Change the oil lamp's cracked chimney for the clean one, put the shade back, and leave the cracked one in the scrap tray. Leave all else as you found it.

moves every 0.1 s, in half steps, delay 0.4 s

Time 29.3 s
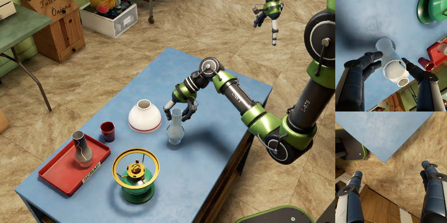C547 R611695551500600500470500595126t500425646i512574647m488574647e650609499 L513723450479598494407478471036t500527645i512474647m488474646e593684390

L500472497
L498446494i500506498
L493412483
L485390471
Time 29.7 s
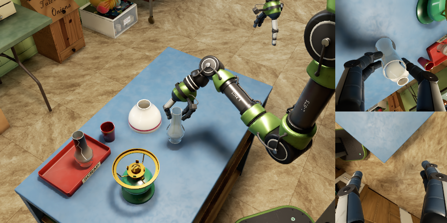C547 R611695551500600500470500595126t500425646i512574647m488574647e650609499 L513722450479598494407478471036t500527645i512474647m488474646e593684390

L473384451498498501500
L460390433t500494498i500507498m500504499
L449408413t500493498m500505499
L441424402500498500500t500492498i500508498m500506499
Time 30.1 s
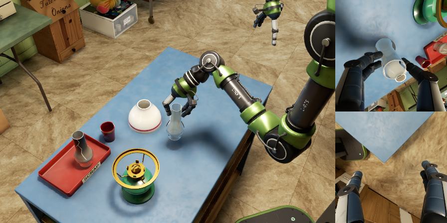C547 R611695551500600500470500595126t500425646i512574647m488574647e650609499 L512715449479598494407478471036t500527645i512474647m488474646e592683391

L434446392i500509498
L431460387t500492498m500507498
L429474384498498501500
L429482381498496501500m500506498
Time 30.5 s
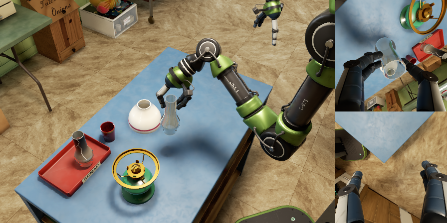C547 R611695551500600500470500595126t500425646i512574647m488574647e650609499 L506696439479598494407478470036t500527645i512474646m488474646e589683393

L429492384
L432500389
L446512408498498501500
L463518433
